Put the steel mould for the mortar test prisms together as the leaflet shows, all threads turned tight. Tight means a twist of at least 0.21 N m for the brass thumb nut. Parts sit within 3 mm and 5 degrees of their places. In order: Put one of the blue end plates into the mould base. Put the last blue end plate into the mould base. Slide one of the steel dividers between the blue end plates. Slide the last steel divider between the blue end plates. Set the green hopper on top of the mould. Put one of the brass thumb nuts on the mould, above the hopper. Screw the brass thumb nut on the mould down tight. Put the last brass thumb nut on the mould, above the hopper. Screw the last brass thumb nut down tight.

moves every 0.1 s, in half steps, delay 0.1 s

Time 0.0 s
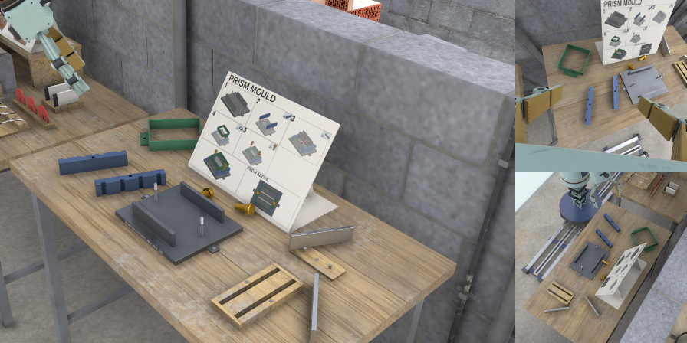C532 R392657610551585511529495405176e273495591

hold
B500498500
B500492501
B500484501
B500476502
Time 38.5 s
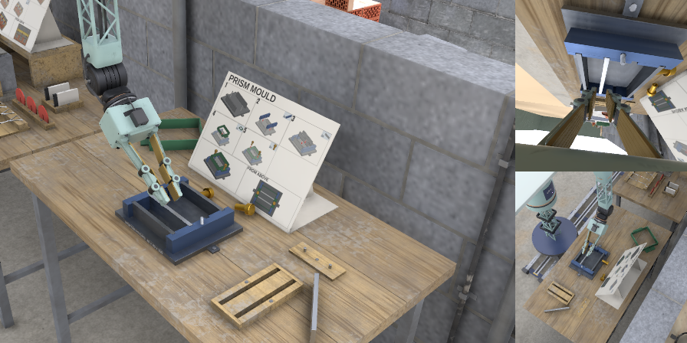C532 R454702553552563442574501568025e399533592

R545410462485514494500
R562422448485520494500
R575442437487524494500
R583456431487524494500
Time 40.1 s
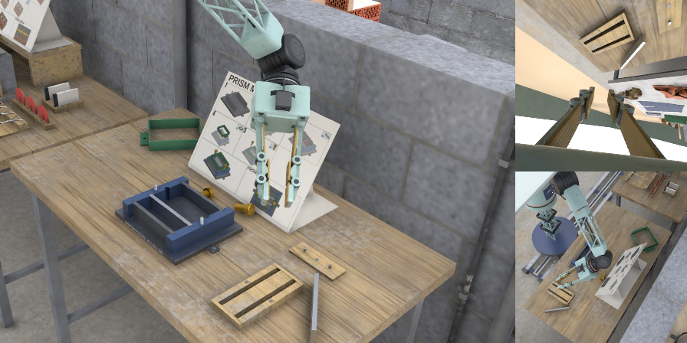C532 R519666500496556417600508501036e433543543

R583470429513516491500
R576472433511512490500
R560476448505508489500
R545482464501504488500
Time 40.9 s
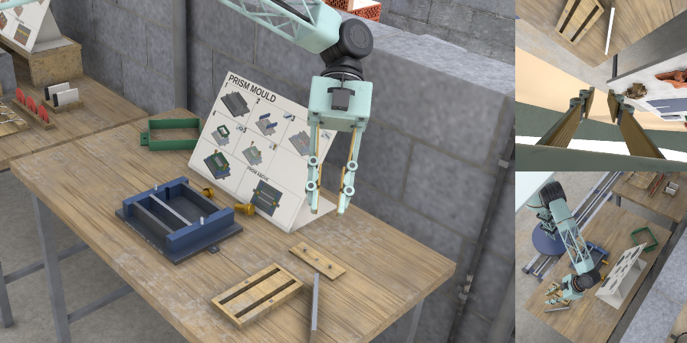C532 R539658482489565425599501487036e443555524

hold
R500506500
R500516500e500516500
R500528500e500530500
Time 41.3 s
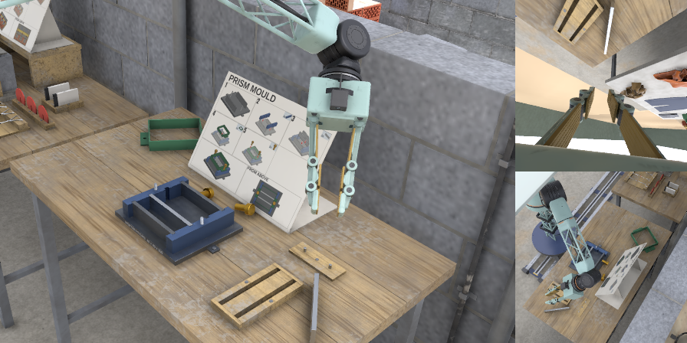C532 R540658482490564424599500488036e442554525

R498540499e500540500
R500546500e500546500
R500554500e502552501
R500556500e502552501
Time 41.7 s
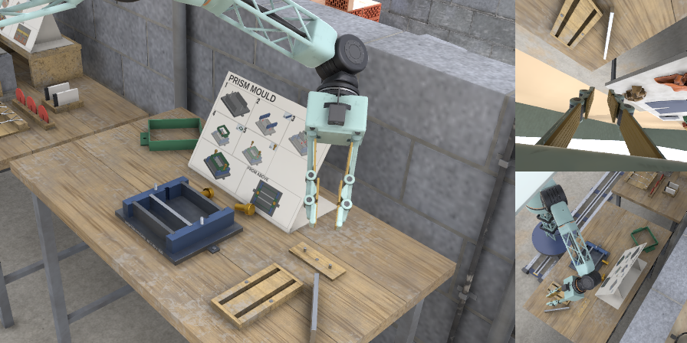C532 R539667482490564424599500488036e442562525

R500552500e502550501
R500542500e500544500
R500544500e500544500
R500544500e500544500
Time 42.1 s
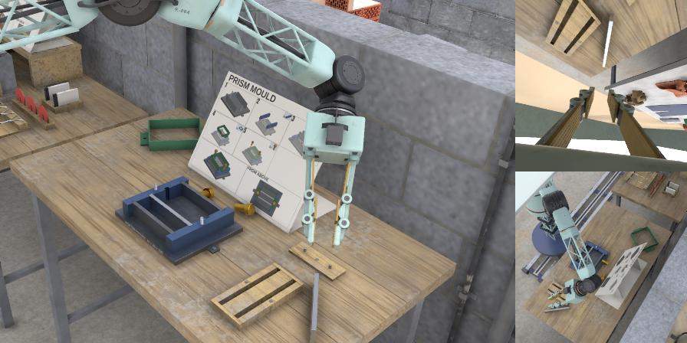C532 R540678482490564424599500488036e443572525

R500544500e500542500
R500540500e500542500
R500544500e500546500
R500546500e500546500
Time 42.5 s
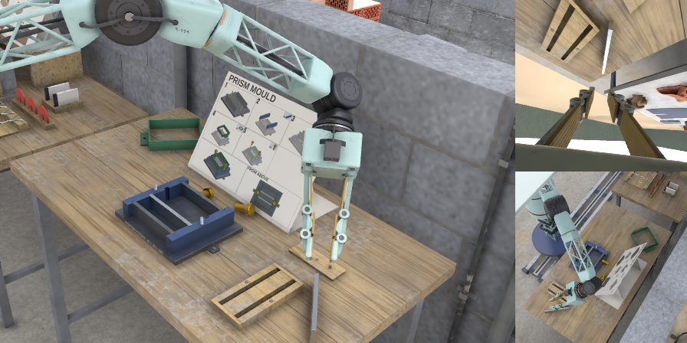C532 R539687482490564424599500488036e443582525

R500548500e500546500
R500542500e500544500
R500544500e500544500
R500546500e500546500
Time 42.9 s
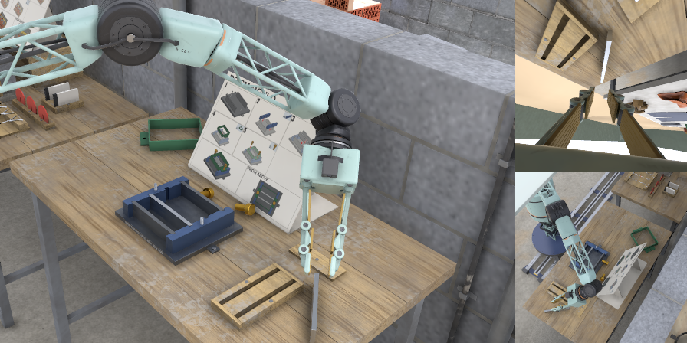C532 R540697482490564424599500488036e443591525

R500546500e500546500
R500540500e500542500
R500530500e498536499
R500520500e498522499
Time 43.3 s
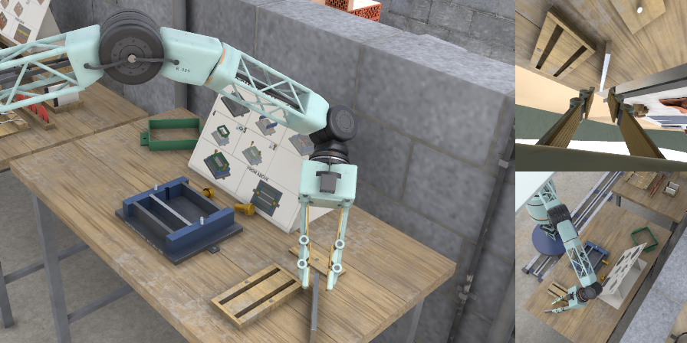C532 R539706482490564424599500488036e443601525

hold
hold
hold
hold
